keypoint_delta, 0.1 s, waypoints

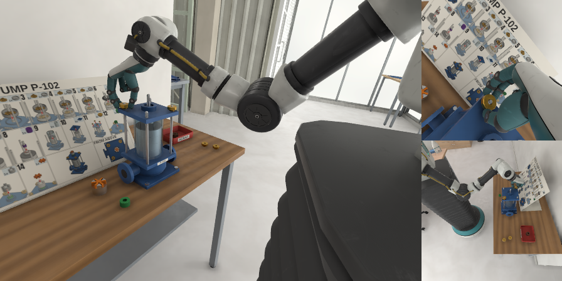R -229 206 646, 0 100 -1, -96 1 27, 20, tips 11 29 123, 26 64 126, 7 64 125, -10 40 61, -21 40 55. Base. Camera 435, 4 42 91, 99 -10 0

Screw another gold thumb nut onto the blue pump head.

R501500501475501491524500511t508519494i496488496m500490496r500500497l500500498 B500500500
